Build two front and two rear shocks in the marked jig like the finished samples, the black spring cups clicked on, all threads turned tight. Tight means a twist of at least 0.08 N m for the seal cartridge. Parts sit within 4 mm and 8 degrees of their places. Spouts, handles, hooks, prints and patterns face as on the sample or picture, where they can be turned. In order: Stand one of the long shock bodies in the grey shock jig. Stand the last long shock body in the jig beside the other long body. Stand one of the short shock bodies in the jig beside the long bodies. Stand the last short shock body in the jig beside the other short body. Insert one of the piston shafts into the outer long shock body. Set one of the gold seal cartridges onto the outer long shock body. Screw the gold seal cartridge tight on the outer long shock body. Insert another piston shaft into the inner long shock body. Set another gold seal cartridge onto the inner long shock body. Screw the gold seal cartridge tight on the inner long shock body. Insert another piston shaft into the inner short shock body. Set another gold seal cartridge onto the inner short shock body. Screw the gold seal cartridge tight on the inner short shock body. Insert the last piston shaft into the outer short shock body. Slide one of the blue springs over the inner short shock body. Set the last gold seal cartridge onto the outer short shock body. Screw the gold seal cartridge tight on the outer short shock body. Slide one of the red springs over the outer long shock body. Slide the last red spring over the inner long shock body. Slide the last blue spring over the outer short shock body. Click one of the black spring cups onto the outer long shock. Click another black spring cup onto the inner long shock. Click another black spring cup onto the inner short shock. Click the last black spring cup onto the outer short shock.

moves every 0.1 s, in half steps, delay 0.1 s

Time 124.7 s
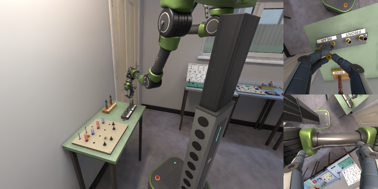C526 R599475527500600500437500578126t500425646i512574647m488574647e568497568 L473641529507599509441511420005t500510645i512488646m488488646e518576460

L504512493
L505512495
L503512497
L501510498
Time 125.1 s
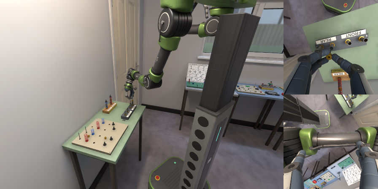C526 R599475527500600500437500578126t500425646i512574647m488574647e568497568 L473643528507599509441511420005t500510645i512488646m488488646e519576460

L499508498
L501508498
L501508498
hold
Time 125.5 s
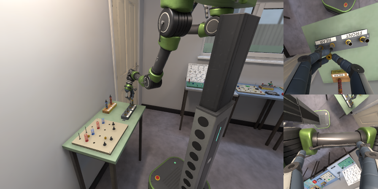C526 R599475527500600500437500578126t500425646i512574647m488574647e568497568 L473645528507599509441511420005t500510645i512488646m488488646e519576460

hold
hold
hold
L501506498
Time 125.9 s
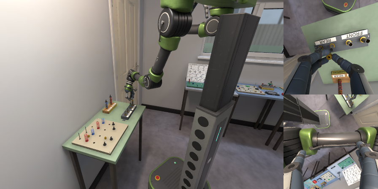C526 R599475527500600500437500578126t500425646i512574647m488574647e568497568 L473646528507599509441511420005t500510645i512488646m488488646e519576460

L501514498
L500526500
L500532500
L500532500
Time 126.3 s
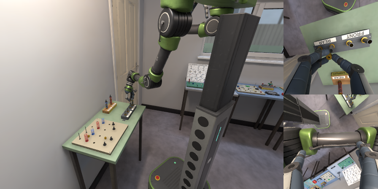C526 R599475527500600500437500578126t500425646i512574647m488574647e568497568 L473649528507599509441511420005t500510645i512488646m488488646e519576460

L502530499500500500500
L501524498
L501518498
L501510498
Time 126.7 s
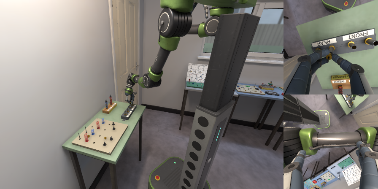C526 R599475527500600500437500578126t500425646i512574647m488574647e568497568 L473654528507599509441511420005t500510645i512488646m488488646e518575462

L499506498500506500500
L500502500500540500500
L498502501500578500500
L500502500500606500500
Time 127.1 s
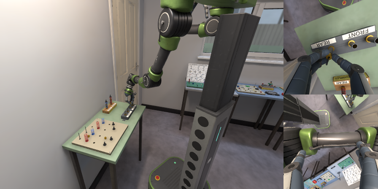C526 R599475527500600500437500578126t500425646i512574647m488574647e568497568 L473655528508599508436511424004t500510645i512488646m488489646e518575462

L498500501500616500500
L500500500500618500500
L500502500500620500500
L500500500502620501500
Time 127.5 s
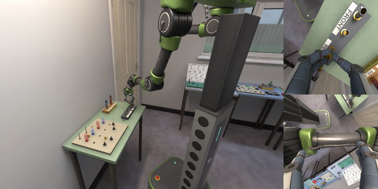C526 R599475527500600500437500578126t500425646i512574647m488574647e568497568 L473655529512599501402512487004t500510645i512488646m488489646e521578456

L501500502502620501500
L502500501502618501500
L502500501502612501500
L502500499502580501500
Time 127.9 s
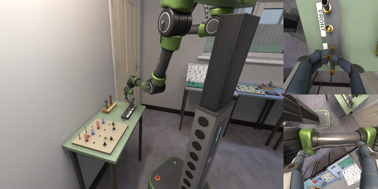C526 R599475527500600500437500578126t500425646i512574647m488574647e568497568 L473655529510599493417512555004t500510645i512488646m488489646e523581449

L499498498502538499500t500495498i500505498m500505498
L499498496500472500500t500498499i500502499m500502499
L498500494500418500500t500501500i500499500m500499500
L498500494501380502500t500502500i500498500m500498500
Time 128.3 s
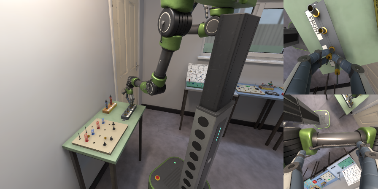C526 R599475527500600500437500578126t500425646i512574647m488574647e568497568 L473655529509599492426512566006t500511645i512488646m488488646e523581447

L498498494501364502500t500503500i500496500m500497500
L499498496501358502500t500503500i500496500m500497500
L499498496501356502500
L501498496499356502500t500502500i500499500
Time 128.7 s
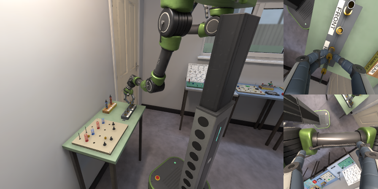C526 R599475527500600500437500578126t500425646i512574647m488574647e568497568 L473655528512599501401512492012t500514645i512484646m488485646e522580452

L503496495499356502500t500502500
L503496495499356502500t500502500
L503498495498356501500
L503498495500356500500t500501500
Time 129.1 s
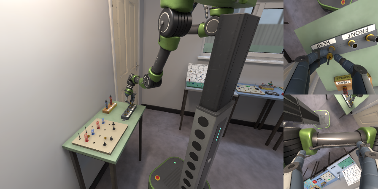C526 R599475527500600500437500578126t500425646i512574647m488574647e568497568 L474655528506599509442511419015t500516645i512484646m488484646e519576461

L505498496500356500500
L505498496500358500500
L504496499499358498500m500499500
L503498497499356498500
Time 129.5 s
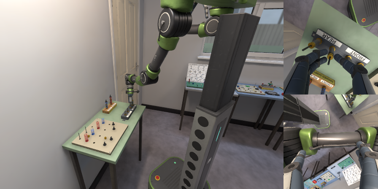C526 R599475527500600500437500578126t500425646i512574647m488574647e568497568 L474655528498599512513512402016t500517645i512484646m488484646e513572467

L504496499499356498500
L504498499499356498500
L504498501500356500500
L502498501500356500500
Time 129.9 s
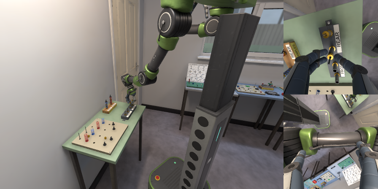C526 R599475527500600500437500578126t500425646i512574647m488574647e568497568 L474655529490599505589511455016t500517645i512484646m488483646e510571465

L502500501500356500500
L501498502502356499500
L501498502502360499500t500499500i500502500m500502500
L502498499501396498500t500496500i500504500m500505500
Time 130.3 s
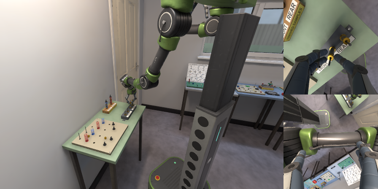C526 R599475527500600500437500578126t500425646i512574647m488574647e568497568 L474655529489599496595512529016t500517645i512484646m488483647e513576458

hold
L501498498500488500500t500496500i500504500m500505500
L501498498501512502500t500496500i500504500m500505500
L501498498501550502500t500501500i500504500m500501500
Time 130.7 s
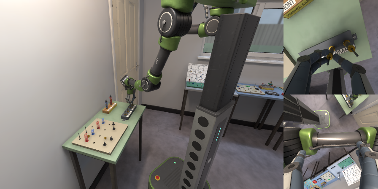C526 R599475527500600500437500578126t500425646i512574647m488574647e568497568 L474655529492599492574511567009t500514645i512488646m488488647e515578453

L503500495500592500500t500499500i500501500m500501500
L502500493500624500500t500496498i500502499m500503498
L502498493499638498500t500491497i500504498m500505498
L502498493499640498500t500491496i500505497m500506497
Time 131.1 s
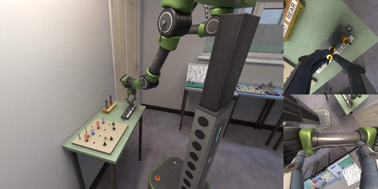C526 R599475527500600500437500578126t500425646i512574647m488574647e568497568 L474655529488599498597512519006t500513645i512489647m488489646e513576457

L502496493499642498500i500506497
L500496494499642498500t500493497m500506498
L501496496499642498500
L499498496498640499500i500506498
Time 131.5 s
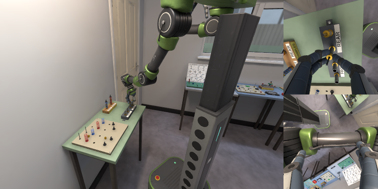C526 R599475527500600500437500578126t500425646i512574647m488574647e568497568 L474655528491599507578512439004t500511644i512489646m488490646e510572464

L499498496498640501500
L497498497498640501500
L497498497500642500500
L497498497500642500500
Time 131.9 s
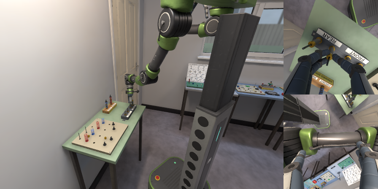C526 R599475527500600500437500578126t500425646i512574647m488574647e568497568 L474655528498599511517511402004t500511644i512489646m488490646e513571467

L498498499498642501500
L498498499498642501500
L498498501498640501500
L500498500500640500500
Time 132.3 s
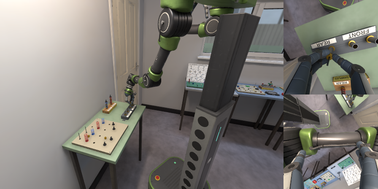C526 R599475527500600500437500578126t500425646i512574647m488574647e568497568 L473655529509599508429511430004t500511644i512489646m488490646e518575462

L500498500501640502500
L500498500502642501500
L500498500502642501500
L501500502502638499500
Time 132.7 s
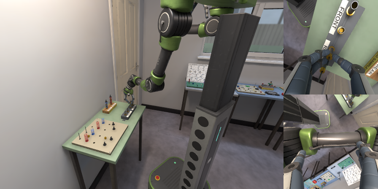C526 R599475527500600500437500578126t500425646i512574647m488574647e568497568 L473655529512599498401512507004t500511644i512489646m488490646e522579454

L502500501500632500500
L501498502502602501500
L500498500502560501500
L499498498502524501500
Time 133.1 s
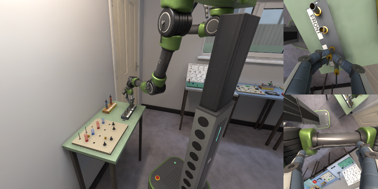C526 R599475527500600500437500578126t500425646i512574647m488574647e568497568 L474655529508599491431512571004t500511644i512489646m488490646e523581448

hold
hold
hold
L501498498500498500500t500496499i500504499m500503499
L501498498500488500500t500499500i500501500m500501500
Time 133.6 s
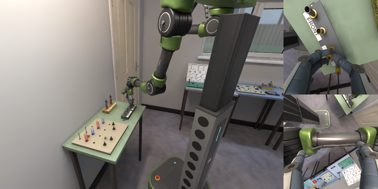C526 R599475527500600500437500578126t500425646i512574647m488574647e568497568 L473655529507599492435511575004t500511644i512489646m488490646e524582447

L501498496500452500500t500501500i500499500m500499500
L498500494500414500500t500502500i500497500m500497500
L498498494500382500500t500503500i500496500m500496500
L499498496500366500500
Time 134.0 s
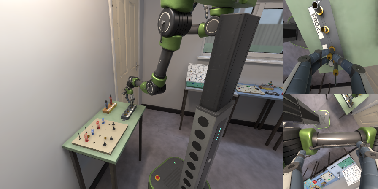C526 R599475527500600500437500578126t500425646i512574647m488574647e568497568 L473656529510599493419512557008t500513645i512488646m488488647e524581448

L499498496501358502500
L499498496499356502500t500501500m500498500
L501498496499356502500t500502500i500499500
L503498495499358502500
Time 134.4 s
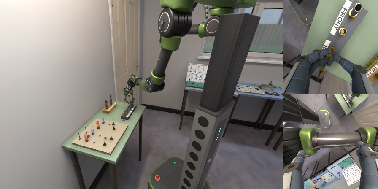C526 R599475527500600500437500578126t500425646i512574647m488574647e568497568 L473656528512599502403512479013t500515645i512485647m488485647e522579455

L503498495500358500500m500499500
L503496495500358500500
L503496495500358500500
L505498495498358499500
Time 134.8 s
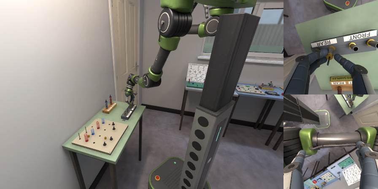C526 R599475527500600500437500578126t500425646i512574647m488574647e568497568 L474656528505599511452512413016t500517645i512484647m488484647e517574463

L505498496498358499500
L504498499498358499500
L504498499500358500500
L504498499500356500500
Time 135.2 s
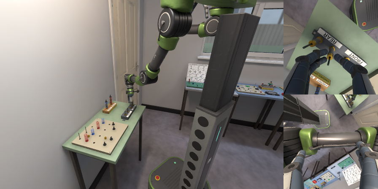C526 R599475527500600500437500578126t500425646i512574647m488574647e568497568 L474656528496599511535511407016t500517645i512484647m488484647e512571467

L504498499500356500500
L504498499499358498500
L502498501501358498500
L502498501502358499500
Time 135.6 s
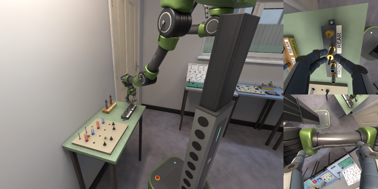C526 R599475527500600500437500578126t500425646i512574647m488574647e568497568 L474655529489599504593512466016t500517645i512484647m488484647e510572464

L501498502502356499500
L500498500500360500500t500498500i500502500m500503500
L502498499501398498500t500496500i500505500m500505500
Lm500505500
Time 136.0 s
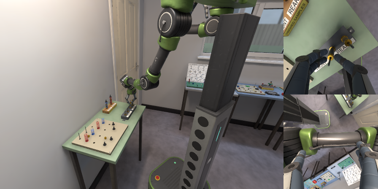C526 R599475527500600500437500578126t500425646i512574647m488574647e568497568 L474655529490599494587512548016t500517645i512484647m488484647e514577456

L503498497502488499500t500496500i500505500m500505500
L501498498501512502500t500496500i500505500m500505500
L501500498501550502500t500501500i500505500m500505500
L501500496500592500500t500498499i500502499m500502499
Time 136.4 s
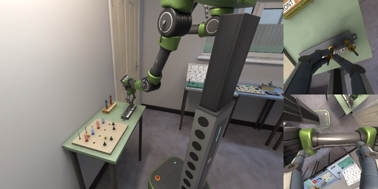C526 R599475527500600500437500578126t500425646i512574647m488574647e568497568 L475655529492599493575511565007t500513646i512489647m488489647e515578453

L502500493500624500500t500494498i500503498m500503498
L502498493499638498500t500490496i500504497m500504497
L502498493499640498500i500505497
L500498494499640498500i500506498m500506498
